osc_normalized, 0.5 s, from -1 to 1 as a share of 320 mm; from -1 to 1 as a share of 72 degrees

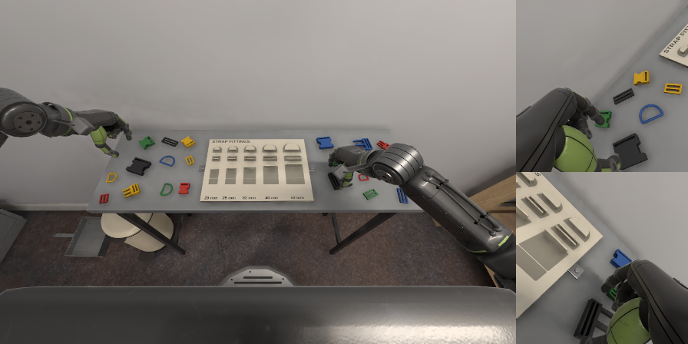R 419 -236 41, 0 0 -100, 98 19 0, 44, tips 15 7 125, 15 87 125, 6 44 74, -10 40 66, -21 39 60. L 460 377 130, -1 -1 -100, -97 24 1, 29, tips 16 -17 124, 15 -78 126, 6 -44 74, -10 -40 65, -22 -39 59. Base. Head 0 57. Camera 91 1 569, 54 0 -84, 0 -100 0

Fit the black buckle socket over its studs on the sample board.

[0.001, 0.000, 0.000, 0.000, 0.000, 0.000, 0.02, 0.000, 0.000, 0.000, 0.000, 0.000, 0.000, 0.000, 0.000, 0.000, 0.000, 0.000, 0.000, 0.000, 0.000, 0.000, 0.041, 0.038, -0.247, 0.004, 0.000, -0.061, 0.13, 0.000, 0.000, 0.000, 0.000, 0.000, 0.000, 0.000, 0.000, 0.000, 0.000, 0.000, 0.000, 0.000, 0.000, 0.000, 0.000, 0.000, 0.000, 0.000, 0.000]
